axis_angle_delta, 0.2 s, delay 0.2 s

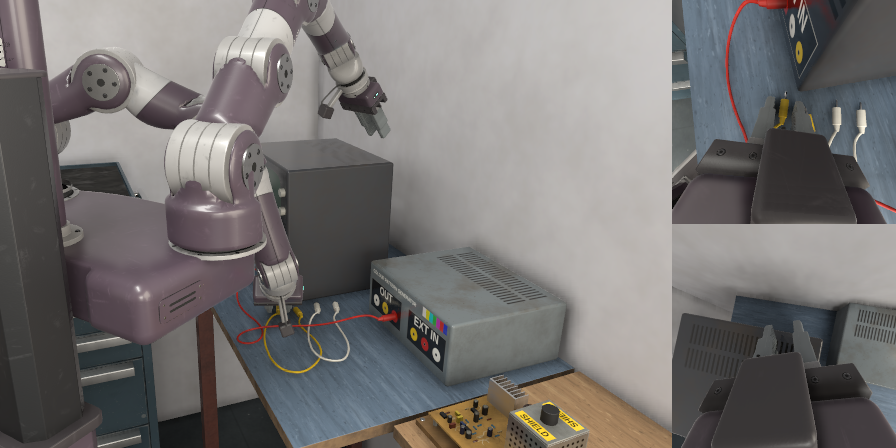R 683 -138 362, 60 -18 -78, -29 -96 0, 27. L 410 -52 19, 60 40 -69, 55 -84 0, 27. Base. Camera -514 -676 585, 83 44 -33, 48 -88 3

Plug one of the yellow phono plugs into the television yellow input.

right position: 0.0 0.0 0.0; rotation: -1.00 0.07 0.01 0.1
left position: 0.0 0.0 -0.1; gripper: 0.0
base: 0.0 0.0 0.0
